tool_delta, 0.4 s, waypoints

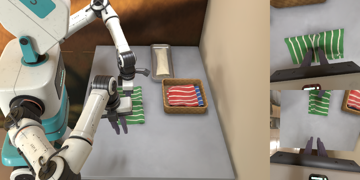R -50 797 625, 17 98 10, 98 -17 0, 19. L -32 924 896, 0 100 0, 3 0 -100, 26. Base. Camera 938, 0 68 73, 100 0 0

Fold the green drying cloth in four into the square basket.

R500500500 L500500502500500500495 B500500500
